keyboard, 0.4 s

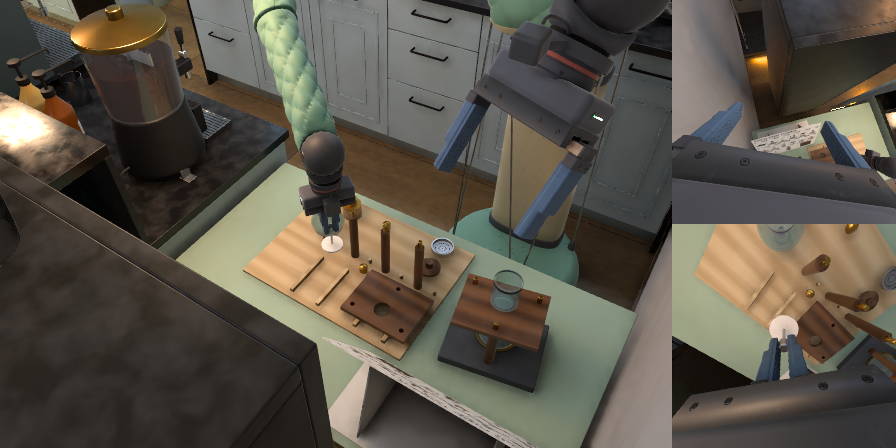R -75 937 900, 0 100 0, 95 0 30, 12. L 118 391 415, -49 81 -33, -49 6 87, 110. Camera 1164, -5 72 69, 100 7 0

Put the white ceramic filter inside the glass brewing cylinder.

R> d83 r21 s39 e2 x4
